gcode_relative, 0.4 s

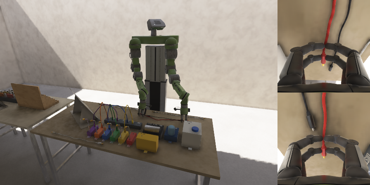R 490 -6 20, -1 -6 -100, 100 -6 0, 0, tips 19 -8 129, 18 8 129, -18 12 129, -18 -12 129. L 507 397 28, 1 7 -100, -100 0 -1, 0, tips 18 9 130, 18 -6 130, -18 -12 130, -18 12 130. Base. Camera 1796 406 827, -88 -30 -38, -31 95 -3

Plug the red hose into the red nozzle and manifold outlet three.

T1 G91 G1 X-6.4 Y-11.4 Z60.3 A1.3 B-9.6 C-13.0 S0.0
T2 G91 G1 X41.9 Y-54.0 Z67.5 A-0.5 B-1.7 C3.0 S0.0
